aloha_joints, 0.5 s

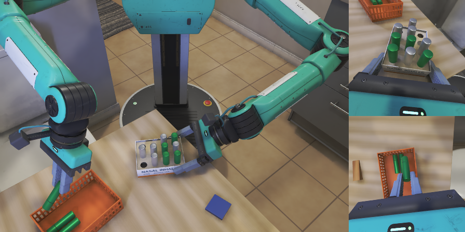R joints 104 25 -110 70 -98 79 87, 788 -229 116, 31 -28 -91, -66 -75 0, 17. L joints 74 39 -88 92 -58 36 -55, 641 24 24, 11 -85 -51, -99 -13 0, 97. Torso joints 492. Camera 1116 22 696, -68 0 -74, 0 100 0
[1.292, 0.677, -1.529, 1.607, -1.013, 0.624, -0.957, 0.88, 1.821, 0.432, -1.925, 1.220, -1.705, 1.386, 1.525, 0.15, 0.492]

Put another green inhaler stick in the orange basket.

[1.290, 0.677, -1.528, 1.607, -1.013, 0.622, -0.958, 0.84, 1.800, 0.418, -1.963, 1.203, -1.791, 1.342, 1.581, 0.12, 0.492]
